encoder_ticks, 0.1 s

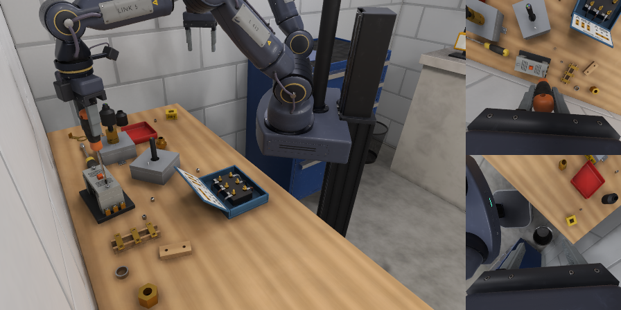R joints -7 27 37 94 -31 81 140, 401 -40 1143, 0 0 -100, 100 5 0, 76. L joints 6 40 -54 55 18 83 14, 487 540 1102, 0 -1 -100, -88 48 -1, 33. Torso joints 577. Base. Camera 51 1092 1425, 17 -83 -53, -98 -20 0
1966,2358,2473,3114,1696,2967,3639,76,2115,2500,1435,2670,2257,2992,2204,33,577,0,0,2048

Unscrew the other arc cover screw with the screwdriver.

1966,2358,2473,3115,1696,2967,3639,76,2144,2484,1508,2661,2203,2992,1912,0,577,0,0,2048
